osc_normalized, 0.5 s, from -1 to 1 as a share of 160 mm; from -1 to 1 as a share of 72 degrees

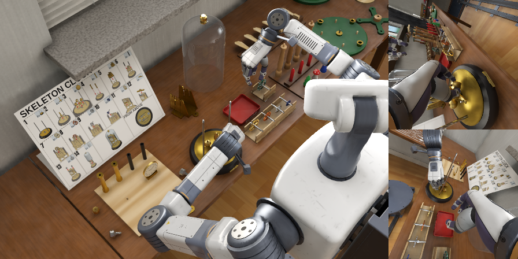R 510 -325 205, -17 5 -98, 26 97 0, 18, tips 15 24 124, 15 70 125, 7 43 74, -10 40 66, -21 39 59. L 459 -125 62, 48 4 -88, -2 100 3, 11, tips 16 -28 124, 15 -63 125, 7 -45 62, -10 -43 56, -22 -41 51. Base. Camera -84 528 1322, 43 -40 -81, -70 -71 -2

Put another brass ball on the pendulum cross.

[0.000, 0.000, 0.000, 0.000, 0.000, 0.000, 0.62, 0.000, 0.000, 0.000, 0.000, 0.000, 0.000, 0.000, 0.000, 0.000, 0.000, 0.000, 0.000, 0.000, 0.000, 0.000, 0.001, -0.001, -0.015, 0.000, 0.000, 0.000, 0.78, -0.007, 0.072, 0.019, -0.006, -0.061, 0.017, 0.000, 0.000, 0.000, 0.000, 0.000, 0.000, 0.000, 0.000, 0.000, 0.000, 0.000, 0.000]
